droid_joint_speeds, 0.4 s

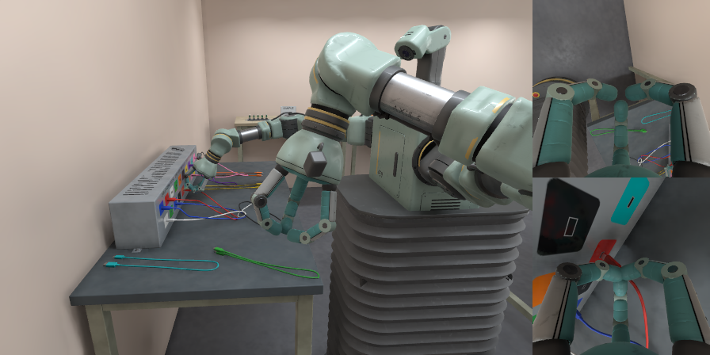R joints 88 50 -98 66 -114 56 5, 706 -429 47, 56 0 -83, -83 -2 -56, 0, tips 0 -6 131, 7 3 132, -7 3 131. L joints 132 73 -101 120 -129 125 21, 420 409 269, 35 13 -93, 87 32 38, 12, tips 0 14 132, 12 -7 132, -12 -7 133. Torso joints 277. Base. Camera 459 829 487, -4 -95 -30, -100 4 -2

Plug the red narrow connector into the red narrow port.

[-0.03, -0.05, 0.01, -0.07, 0.02, -0.02, -0.02, 0.89, 0.000, 0.000, 0.000, 0.000, 0.000, 0.000, 0.000, 0.000, 0.000, 0.00, 0.00, 0.00, 0.00, 0.00, 0.00, 0.00, 0.91, 0.000, 0.000, 0.000, 0.000, 0.000, 0.000, 0.000, 0.000, 0.000, 0.000, 0.000, 0.000, 0.000]
